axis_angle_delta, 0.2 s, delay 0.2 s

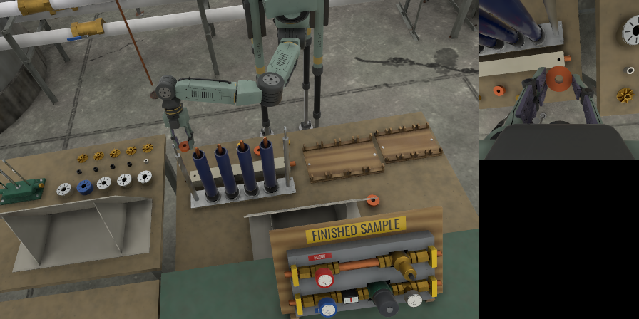R 591 -497 897, 24 0 -97, -13 -99 -3, 45. Base. Camera 1563 -223 2007, -61 -5 -79, 10 99 -13

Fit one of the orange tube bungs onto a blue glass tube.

position: 4.2 2.2 8.5; rotation: -0.19 -0.18 -0.97 4.8; gripper: 3.6
base: 0.0 0.0 0.0
